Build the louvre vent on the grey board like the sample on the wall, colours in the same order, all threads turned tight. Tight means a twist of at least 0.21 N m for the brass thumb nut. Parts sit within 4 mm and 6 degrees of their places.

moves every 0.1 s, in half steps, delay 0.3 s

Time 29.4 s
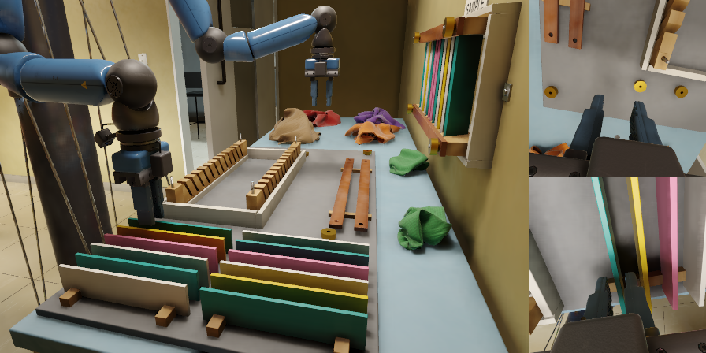C519 R446571393499600500472500404018e374500425 L539539518500600500404500528032e461494519

hold
R500500500500500500482
hold
hold
hold
hold
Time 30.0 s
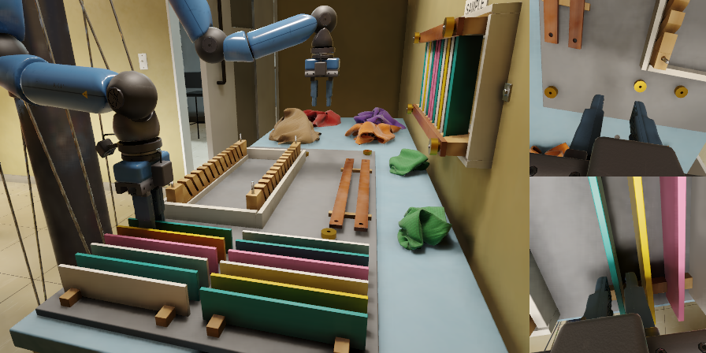C519 R446575393500600500472500404018e374500424 L539539518500600500404500528032e461494519

hold
R500490500
R500474500
R500450500
R498422501
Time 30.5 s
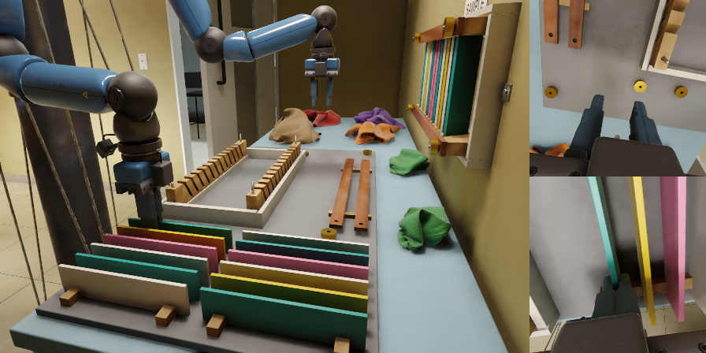C519 R446574393500600500472500404005e374500424 L539539518500600500404500528032e461494519

R503410512502500499500
R509412531506500499500
R517434558508500499500
R526466585512500497500
R533490601515500495500
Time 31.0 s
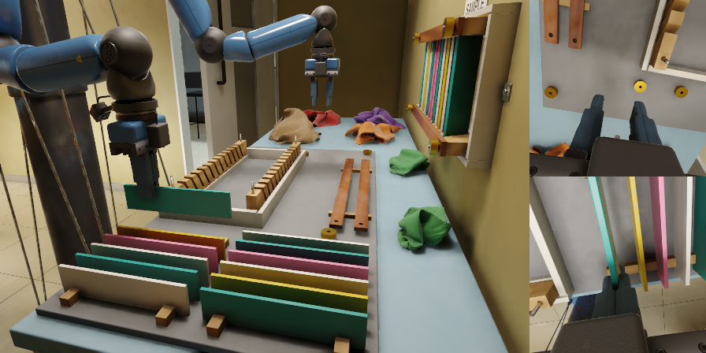C519 R446556395501600501472501404005e372499425 L539539518500600500404500528032e461494519

R536500607518500496500
R534506607518500496500
R532506608515500495500
R534506607515500495500
R534506607517500495500
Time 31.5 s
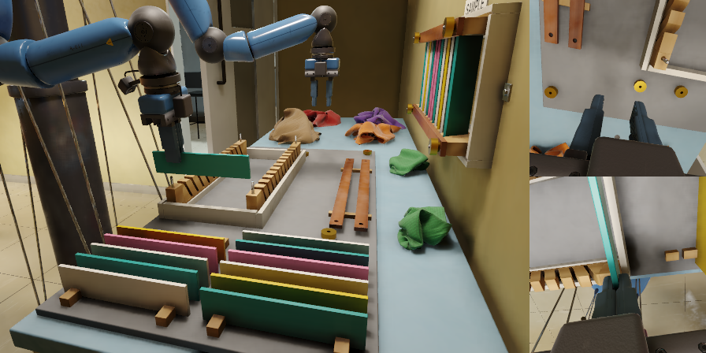C519 R454550419504599513472513405005e372500418 L539539518500600500404500528032e461494519

R534504607517500495500
R534504607517500495500
R534504607517500495500
R534504607517500495500
R534504607515500495500
